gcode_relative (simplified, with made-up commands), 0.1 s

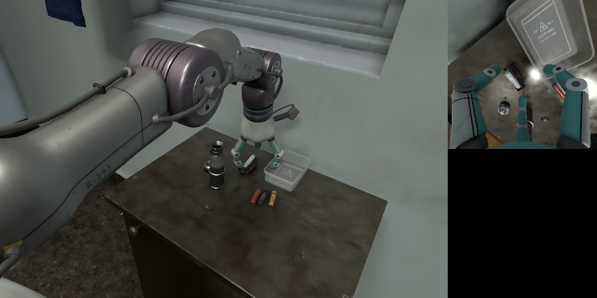R 603 -118 647, 17 -4 -98, -96 -23 -16, 70, tips 0 -42 123, 36 21 123, -36 21 123. Camera 58 -216 1060, 77 26 -58, 33 -94 2

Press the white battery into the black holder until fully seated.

G91 G1 X0.0 Y0.0 Z0.0 A0.0 B0.0 C0.0 S70.7
